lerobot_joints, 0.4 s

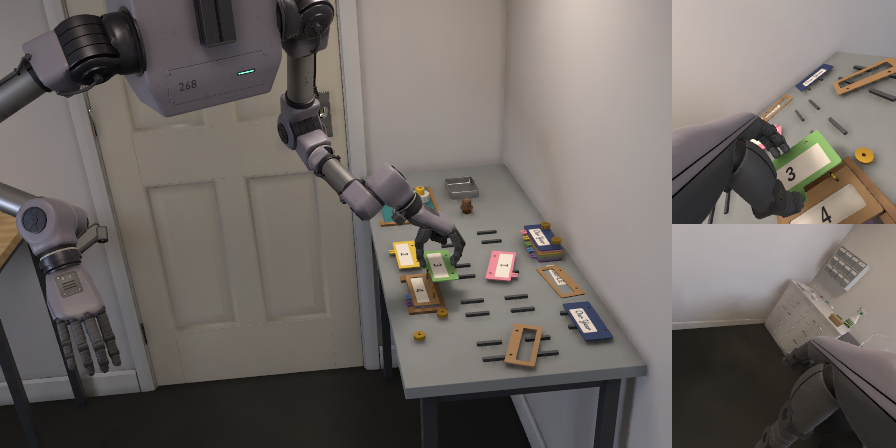R joints -49 58 135 5 -47 54, 304 -370 1028, 0 0 -100, 100 0 0, 96, tips 15 -12 123, 26 105 124, 5 106 125, -16 106 122, -40 102 103. L joints -32 7 109 -31 -64 77, 252 392 886, 0 0 -100, -48 -88 0, 54, tips 14 -12 124, 23 -80 125, 5 -82 125, -12 -43 56, -28 -40 51. Torso joints 707. Base. Camera 1374 -513 1709, -78 45 -45, 53 84 -8
{"right_j1.pos": -48.7, "right_j2.pos": 57.7, "right_j3.pos": 134.7, "right_j4.pos": 4.9, "right_j5.pos": -47.1, "right_j6.pos": 54.2, "right_grip.pos": 100, "right_thumb_x.pos": 15.0, "right_thumb_y.pos": -12.1, "right_thumb_z.pos": 123.1, "right_index_x.pos": 25.9, "right_index_y.pos": 105.4, "right_index_z.pos": 124.4, "right_middle_x.pos": 5.0, "right_middle_y.pos": 106.3, "right_middle_z.pos": 125.3, "right_ring_x.pos": -16.1, "right_ring_y.pos": 106.2, "right_ring_z.pos": 121.7, "right_little_x.pos": -39.7, "right_little_y.pos": 102.0, "right_little_z.pos": 103.2, "left_j1.pos": -32.2, "left_j2.pos": 7.2, "left_j3.pos": 109.1, "left_j4.pos": -30.9, "left_j5.pos": -63.6, "left_j6.pos": 76.7, "left_grip.pos": 56, "left_thumb_x.pos": 14.0, "left_thumb_y.pos": -12.1, "left_thumb_z.pos": 124.3, "left_index_x.pos": 23.5, "left_index_y.pos": -79.7, "left_index_z.pos": 125.2, "left_middle_x.pos": 5.0, "left_middle_y.pos": -82.4, "left_middle_z.pos": 125.3, "left_ring_x.pos": -11.8, "left_ring_y.pos": -42.6, "left_ring_z.pos": 55.5, "left_little_x.pos": -27.6, "left_little_y.pos": -39.7, "left_little_z.pos": 51.0, "t1.pos": 706.6, "forward.pos": 0.0, "left.pos": 0.0, "turn_left.pos": 0.0}

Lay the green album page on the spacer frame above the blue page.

{"right_j1.pos": -48.3, "right_j2.pos": 57.0, "right_j3.pos": 134.8, "right_j4.pos": 5.3, "right_j5.pos": -47.4, "right_j6.pos": 53.3, "right_grip.pos": 100, "right_thumb_x.pos": 15.0, "right_thumb_y.pos": -12.0, "right_thumb_z.pos": 123.1, "right_index_x.pos": 25.9, "right_index_y.pos": 105.4, "right_index_z.pos": 124.4, "right_middle_x.pos": 5.0, "right_middle_y.pos": 106.3, "right_middle_z.pos": 125.3, "right_ring_x.pos": -16.1, "right_ring_y.pos": 106.2, "right_ring_z.pos": 121.8, "right_little_x.pos": -39.7, "right_little_y.pos": 102.0, "right_little_z.pos": 103.2, "left_j1.pos": -34.0, "left_j2.pos": -0.9, "left_j3.pos": 107.5, "left_j4.pos": -38.7, "left_j5.pos": -59.6, "left_j6.pos": 77.1, "left_grip.pos": 41, "left_thumb_x.pos": 15.9, "left_thumb_y.pos": -29.8, "left_thumb_z.pos": 122.2, "left_index_x.pos": 22.5, "left_index_y.pos": -72.8, "left_index_z.pos": 124.3, "left_middle_x.pos": 5.0, "left_middle_y.pos": -74.2, "left_middle_z.pos": 123.5, "left_ring_x.pos": -11.6, "left_ring_y.pos": -42.6, "left_ring_z.pos": 55.4, "left_little_x.pos": -27.4, "left_little_y.pos": -39.8, "left_little_z.pos": 50.9, "t1.pos": 706.6, "forward.pos": 0.0, "left.pos": 0.0, "turn_left.pos": 0.0}
